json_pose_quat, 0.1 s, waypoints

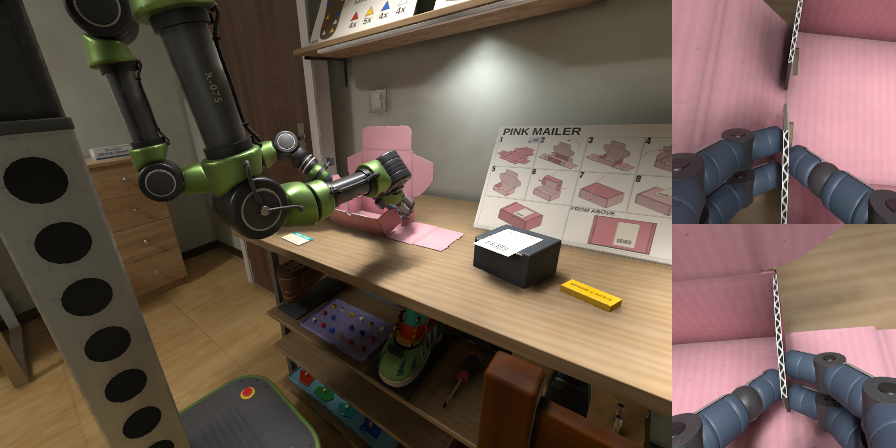R 622 -165 831, 70 5 -72, 7 -100 0, 0, tips 0 -7 144, 12 8 146, -12 8 146. L 538 44 848, 50 3 -87, 6 -100 0, 0, tips 0 8 144, 12 -8 146, -12 -6 145. Base. Camera -88 -705 1147, 60 72 -36, 74 -66 -9
{"right": {"position": [0.622, -0.165, 0.831], "rotation": [0.013, -0.926, -0.032, -0.377], "gripper": 0.000, "thumb": [0.000, -0.007, 0.144], "index": [0.012, 0.008, 0.146], "middle": [-0.012, 0.008, 0.146]}, "left": {"position": [0.538, 0.044, 0.848], "rotation": [0.008, -0.965, -0.031, -0.259], "gripper": 0.000, "thumb": [0.000, 0.008, 0.144], "index": [0.012, -0.008, 0.146], "middle": [-0.012, -0.006, 0.145]}, "base": [0.000, 0.000, 0.000]}

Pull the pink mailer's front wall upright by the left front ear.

{"right": {"position": [0.623, -0.165, 0.827], "rotation": [0.012, -0.929, -0.033, -0.368], "thumb": [0.000, 0.004, 0.139], "index": [0.012, -0.002, 0.143], "middle": [-0.012, -0.005, 0.139]}, "left": {"position": [0.562, 0.042, 0.836], "rotation": [0.003, -0.989, -0.032, -0.142], "thumb": [0.000, -0.003, 0.139], "index": [0.012, 0.002, 0.142], "middle": [-0.012, 0.003, 0.142]}, "base": [0.000, 0.000, 0.001]}
